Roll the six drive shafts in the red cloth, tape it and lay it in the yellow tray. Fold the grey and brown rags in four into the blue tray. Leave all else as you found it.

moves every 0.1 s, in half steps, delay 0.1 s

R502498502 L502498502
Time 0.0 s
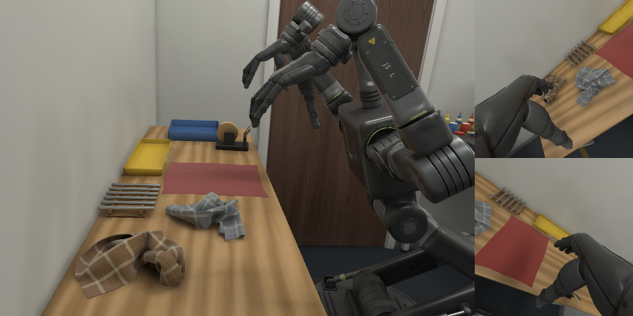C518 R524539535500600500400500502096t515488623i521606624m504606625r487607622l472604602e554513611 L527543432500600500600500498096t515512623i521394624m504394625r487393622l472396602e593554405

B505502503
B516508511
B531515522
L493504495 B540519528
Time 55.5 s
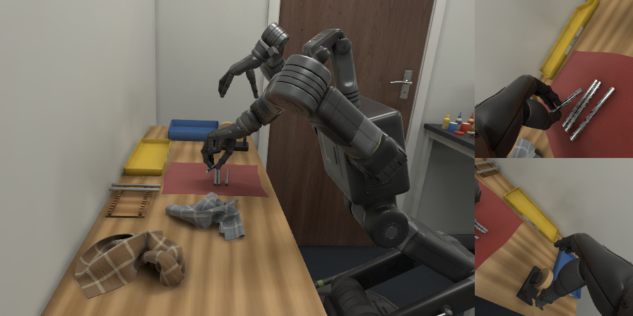C518 R505554577498598517400500491096t515488623i521606624m504606625r487607622l472604602e540536643 L491596513479597485595516472005t514462624i524442626m506442625r490457556l478458550e534526438

L556508527499468496500e489474579
L554508526498470498500
L547510521498472500500
L536514517500478498500
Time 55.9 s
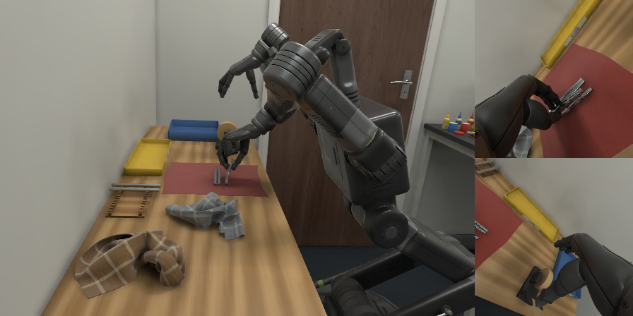C518 R505554577498598517400500491096t515488623i521606624m504606625r487607622l472604602e540536643 L502598519485597480599514494005t514462624i524443626m506442625r490457556l478458550e531521454

L523520508500488498500
L512524502500494498500
L504524499
L500518498
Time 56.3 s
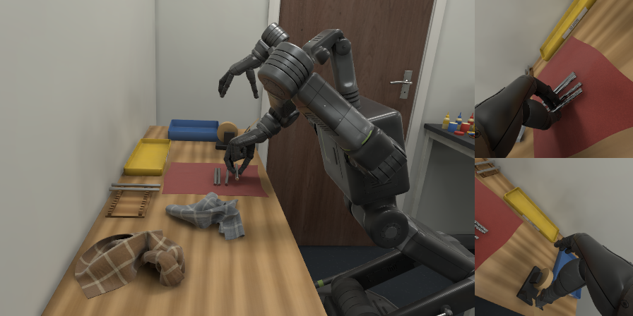C518 R505554577498598517400500491096t515488623i521606624m504606625r487607622l472604602e540536643 L506603521488597478599513503005t514462624i524443626m506442625r490457556l478458550e529521462

L498512500
L494506499
L490502498
L489498496
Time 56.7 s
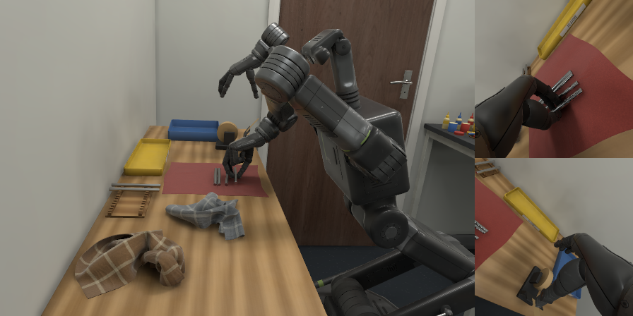C518 R505554577498598517400500491096t515488623i521606624m504606625r487607622l472604602e540536643 L505606521488597479599513503005t514462624i524443626m506442625r490457556l478458550e527523463

L489498496
L490498498
L492498499
L494498499
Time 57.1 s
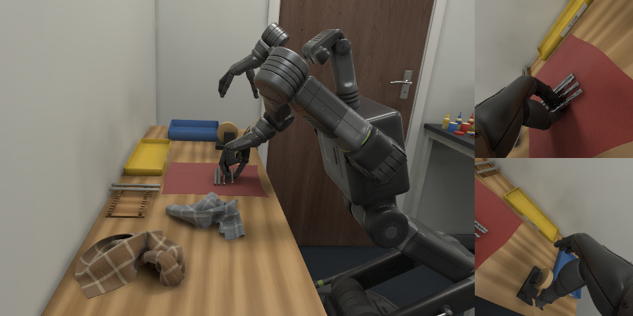C518 R505554577498598517400500491096t515488623i521606624m504606625r487607622l472604602e540536643 L502606521488597479599513503005t514462624i524443626m506442625r490457556l478458550e527524462

Le504494503
hold
hold
Lt503485495
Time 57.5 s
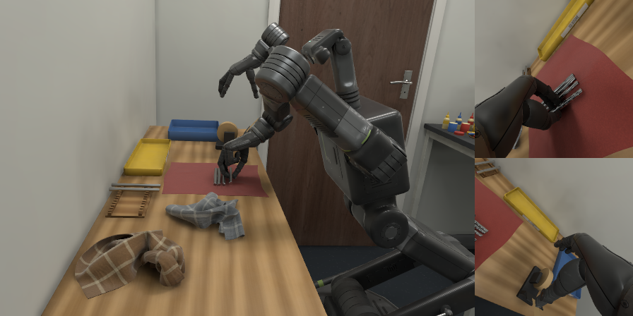C518 R505554577498598517400500491096t515488623i521606624m504606625r487607622l472604602e540536643 L502606521488597479599513503005t514462624i524443626m506442625r490457556l478458550e527523462

Lt502488496i499506498m500506498
Lt501496499i500502499m500502499
Lt500501500i500499500m500499500
Lt500502500i500499500
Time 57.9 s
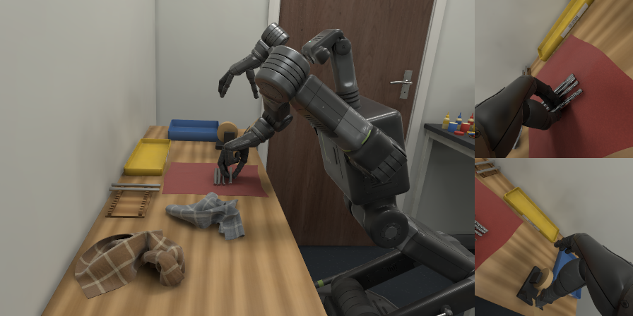C518 R505554577498598517400500491096t515488623i521606624m504606625r487607622l472604602e540536643 L502606521488597479599513503006t514463624i524442626m506442625r490457556l478458550e527523462

Lt500502500i500498500m500498500
Lt500503500i500498500m500498500
Lt500504500i500497500
hold
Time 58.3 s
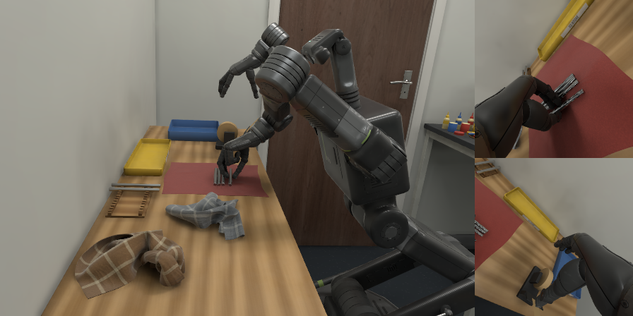C518 R505554577498598517400500491096t515488623i521606624m504606625r487607622l472604602e540536643 L502606521488597479599513503010t514465624i524440626m506439625r490457556l478458550e527523462

Lt500503500
Li499498500
hold
hold
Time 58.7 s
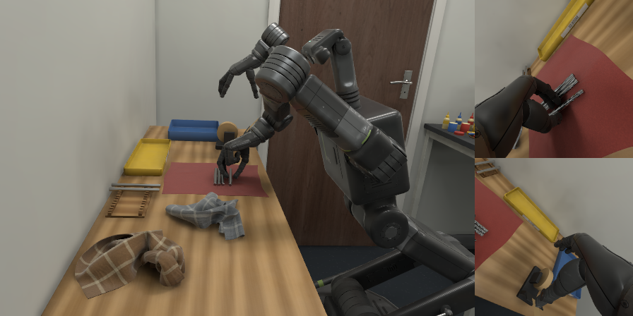C518 R505554577498598517400500491096t515488623i521606624m504606625r487607622l472604602e540536643 L502606521488597479599513503014t513467624i523438626m506439625r490457556l478458550e527523462

Li501500500
hold
Lt501501501
hold
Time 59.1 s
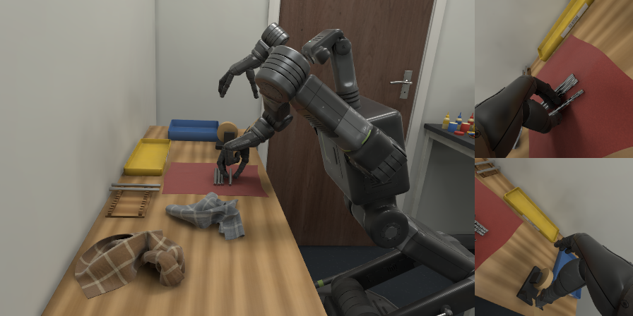C518 R505554577498598517400500491096t515488623i521606624m504606625r487607622l472604602e540536643 L502606521488597479599513503014t513467624i524437626m506439625r490457556l478458550e527523462

L502494498
L502488498
L502480498r500501501l500501501
L502472498r500500503l501503503
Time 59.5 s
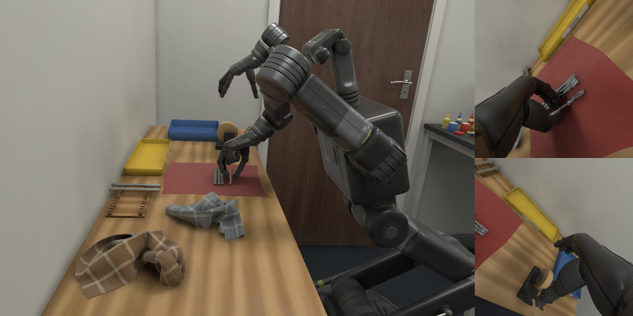C518 R505554577498598517400500491096t515488623i521606624m504606625r487607622l472604602e540536643 L502604521488597478599513503015t514468625i524437626m506439625r490457556l478458550e528523462

L504468499r500501504l500501504
L502470498i500501500r500501503l501501503
L502476498r500503504l501500506
L502482498t501500500r500502504
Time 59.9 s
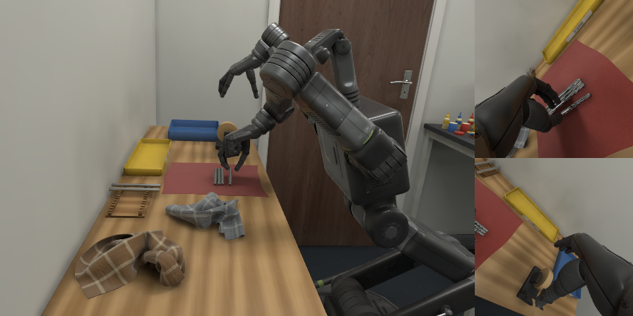C518 R505554577498598517400500491096t515488623i521606624m504606625r487607622l472604602e540536643 L502599521488597479599513503015t514468625i524438626m506439625r490458560l478460554e530521460

hold
Lr500500502l500500502
Lr500500502
Lr500500502
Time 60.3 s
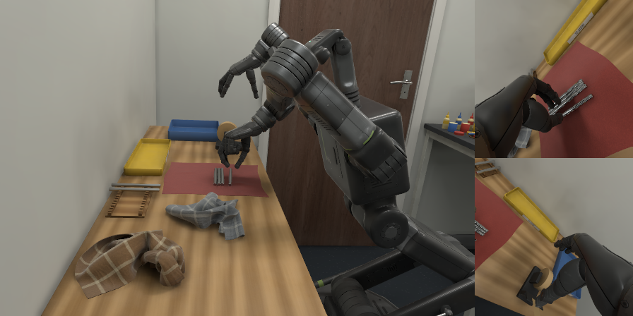C518 R505554577498598517400500491096t515488623i521606624m504606625r487607622l472604602e540536643 L502597521488597479599513503014t515468625i524438626m506439625r490460564l479461559e530520459

L500498498
L495498495500504502500
L485496491500510502500
L472494485500518502500
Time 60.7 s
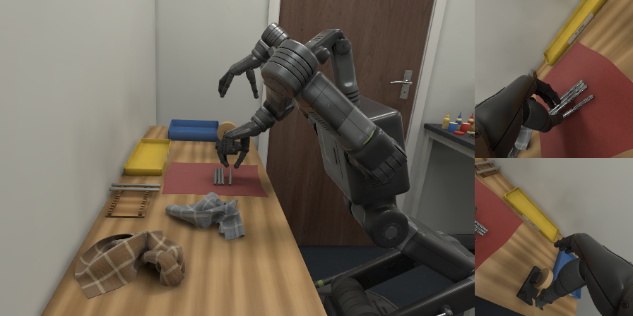C518 R505554577498598517400500491096t515488623i521606624m504606625r487607622l472604602e540536643 L501597520487597478599514501014t515468625i524438626m506439625r490460566l478461560e530520459

L463492479502524500500
L456492476502530502500
L453492477502532502500e510518437
L451490477502532502500
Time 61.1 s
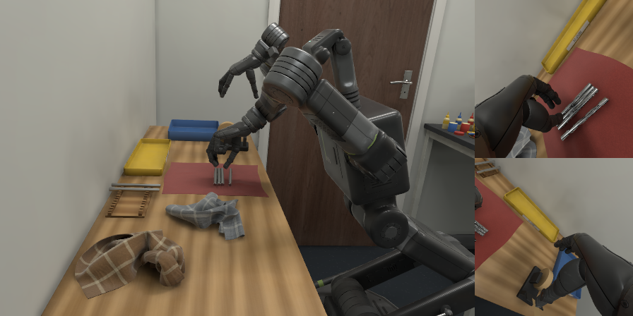C518 R505554577498598517400500491096t515488623i521606624m504606625r487607622l472604602e540536643 L492596516482597482597515483014t515468625i524438626m506439625r490460566l478461560e531523448

L451488477502532502500
L452492475502532502500
L450492475502532502500
L452492475502532502500
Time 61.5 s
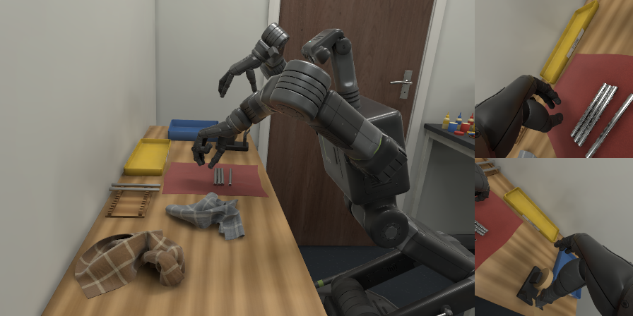C518 R505554577498598517400500491096t515488623i521606624m504606625r487607622l472604602e540536643 L482595512478597487591516461014t515468625i524438626m506439625r490460566l478461560e534528435

L452490475502532502500e514524456
L450490475502532502500e513520464
L450490475502534502500
L452490475502534502500
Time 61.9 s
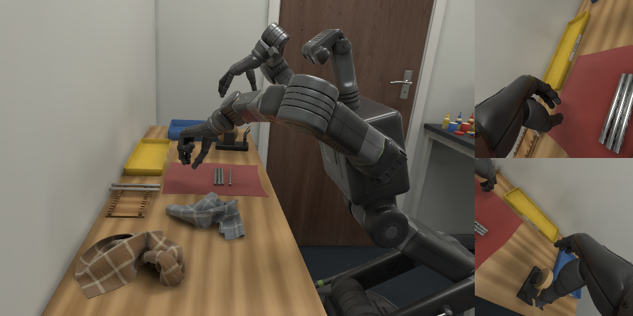C518 R505554577498598517400500491096t515488623i521606624m504606625r487607622l472604602e540536643 L471593507475596493579517441014t515468625i524438626m506439625r490460566l478461560e536533426

L452492475502532502500
L450490475501532504500
L450490475501532504500
L450492473502532502500
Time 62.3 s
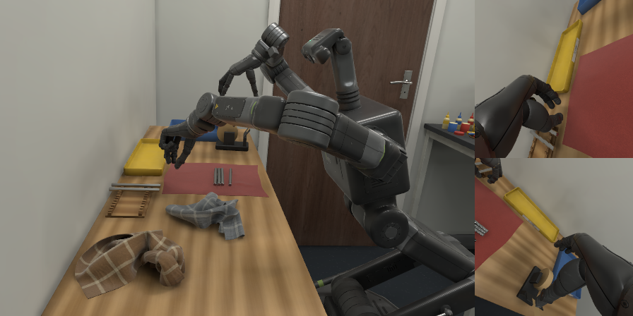C518 R505554577498598517400500491096t515488623i521606624m504606625r487607622l472604602e540536643 L460591502472596501563519425014t515468625i524438626m506439625r490460566l478461560e536539422

L454496471502532502500
L459502466502534502500
L464506461502534502500
L467510457504534503500e481552505
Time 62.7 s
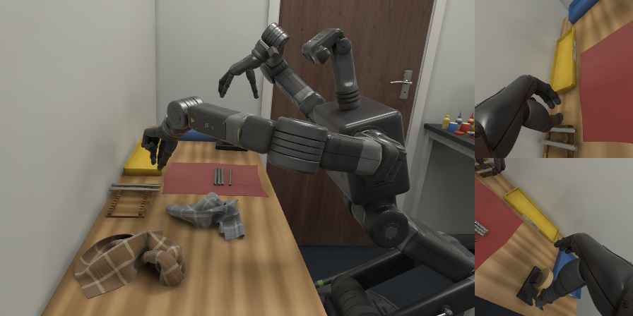C518 R505554577498598517400500491096t515488623i521606624m504606625r487607622l472604602e540536643 L450591496473596509544520412014t515468625i524438626m506439625r490460566l478461560e533551420

L469512458504532503500
L469510458504532503500
L469510458502532502500
L469514460502532502500
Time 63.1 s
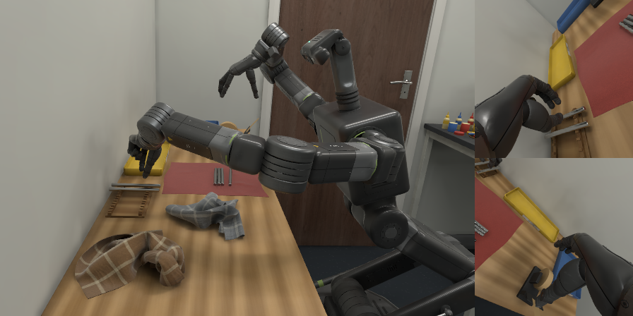C518 R505554577498598517400500491096t515488623i521606624m504606625r487607622l472604602e540536643 L443594487475595518522523405014t515468625i524438626m506439625r490460566l478461560e528561422

L472516462502528502500
L481518472502522502500
L489520482502514500500
L496522491500506500500
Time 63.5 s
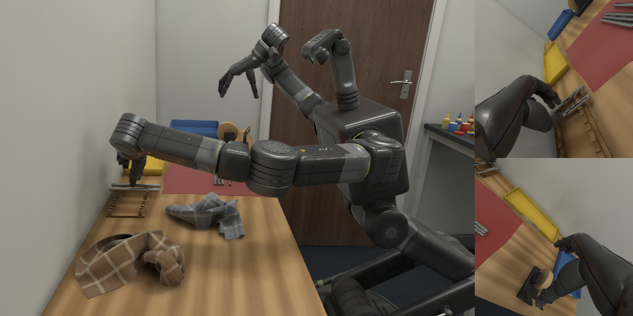C518 R505554577498598517400500491096t515488623i521606624m504606625r487607622l472604602e540536643 L438598480477594524504525403014t515468625i524438626m506439625r490460566l478461560e522566430

L499520496
L502516498
L504514501
L502510500
